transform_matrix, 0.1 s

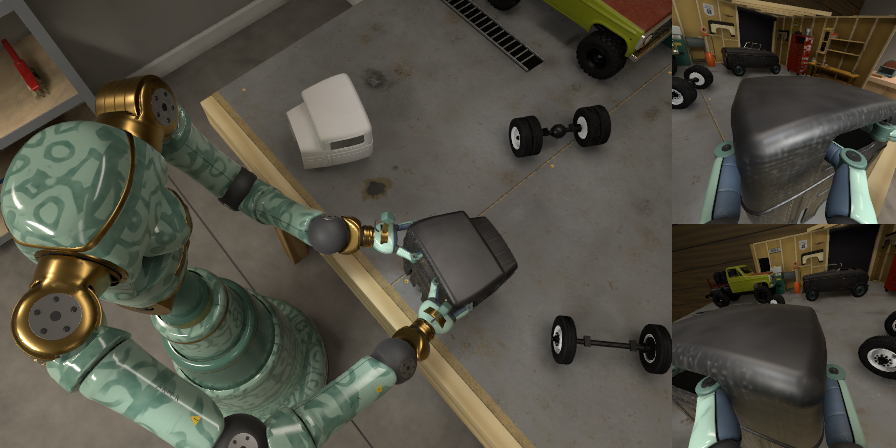R 555 1 151, 60 78 -14, 78 -62 -8, 15, tips 0 -24 96, 0 3 93. L 496 77 151, 99 8 -14, 10 -99 8, 12, tips 0 15 94, 0 -8 94. Camera 444 -297 963, -12 43 -89, 99 12 -8
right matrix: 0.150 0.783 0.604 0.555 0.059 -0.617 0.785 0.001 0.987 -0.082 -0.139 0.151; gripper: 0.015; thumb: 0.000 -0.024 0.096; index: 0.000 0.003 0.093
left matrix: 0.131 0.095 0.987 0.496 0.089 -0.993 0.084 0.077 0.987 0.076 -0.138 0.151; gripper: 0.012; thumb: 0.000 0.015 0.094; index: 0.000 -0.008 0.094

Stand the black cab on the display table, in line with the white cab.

right matrix: 0.140 0.804 0.577 0.530 0.062 -0.589 0.806 0.034 0.988 -0.077 -0.133 0.151; gripper: 0.001; thumb: 0.000 -0.017 0.096; index: 0.000 -0.005 0.090
left matrix: 0.129 0.121 0.984 0.469 0.092 -0.990 0.110 0.108 0.987 0.076 -0.139 0.151; gripper: 0.000; thumb: 0.000 0.003 0.090; index: 0.000 0.005 0.089
